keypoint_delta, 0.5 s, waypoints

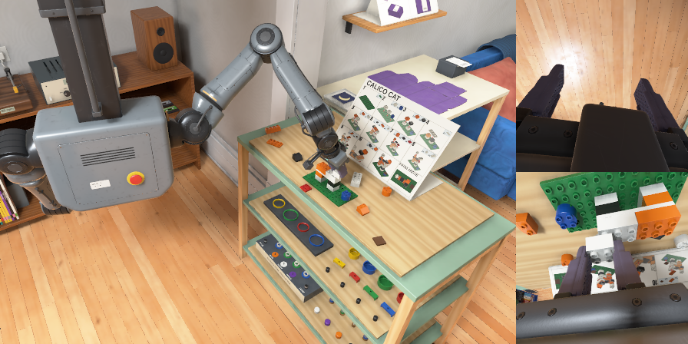R 302 863 1097, 40 87 29, -58 0 82, 30. L -737 1153 1401, 0 100 0, 95 0 31, 94. Base. Camera 1755, 2 62 78, 100 -2 0

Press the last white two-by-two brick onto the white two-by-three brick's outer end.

R497511500494500509507500491 L500500500
